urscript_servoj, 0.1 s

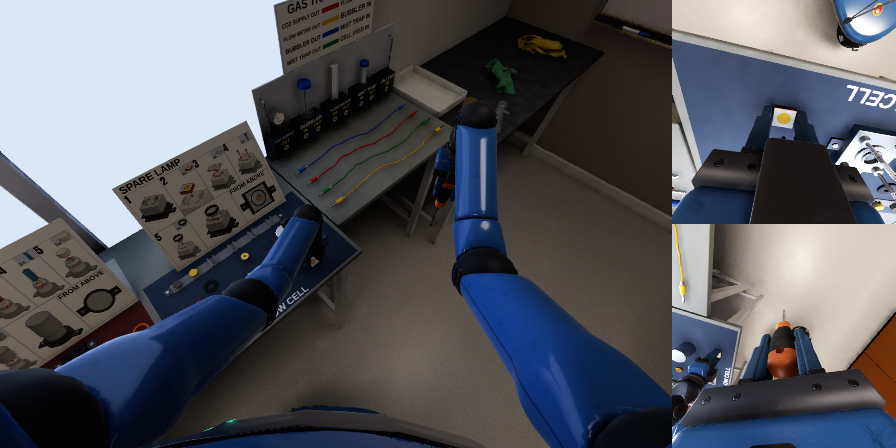R joints 3 42 69 0 -111 -169, 661 -247 271, 0 0 -100, -24 -97 0, 32. L joints -13 31 41 0 -73 -120, 581 104 15, 0 0 -100, -74 68 0, 35. Torso joints 845. Base. Camera 103 4 910, 57 3 -82, 6 -100 0
servoj([0.0543, 0.7397, 1.1968, 0.0032, -1.9370, -2.9549]) # right
rq_move(169) # right
servoj([-0.2213, 0.5495, 0.7188, -0.0036, -1.2677, -2.0926]) # left
rq_move(160) # left
set_torso([0.845])
set_base([0.000, 0.000, 0.0000])

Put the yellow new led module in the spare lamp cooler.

rq_move(254) # right
servoj([-0.2221, 0.5484, 0.7191, -0.0037, -1.2674, -2.0917]) # left
rq_move(171) # left
set_base([0.000, 0.000, -0.0001])
